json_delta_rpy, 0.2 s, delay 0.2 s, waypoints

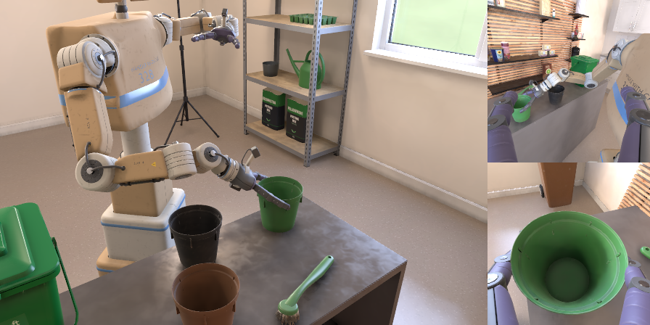R 535 -276 105, 75 34 -56, 42 -91 0, 120, tips 0 -68 147, 0 69 148. L 286 113 439, 0 -100 -7, -99 -1 13, 126, tips 0 75 146, 0 -74 147. Camera 603 -1203 667, -15 88 -45, 99 17 -1

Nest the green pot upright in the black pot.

{"right": {"position": {"x": -5.2, "y": -7.3, "z": 72.3}, "rotation": {"roll": 0.0, "pitch": -0.2, "yaw": -0.1}, "grip": 0.83, "thumb": {"thumb_x": 0.0, "thumb_y": 8.3, "thumb_z": 1.9}, "index": {"index_x": 0.0, "index_y": -9.8, "index_z": 2.7}}, "left": {"position": {"x": 0.1, "y": 0.2, "z": 0.0}, "rotation": {"roll": 0.0, "pitch": -0.1, "yaw": 0.0}}}
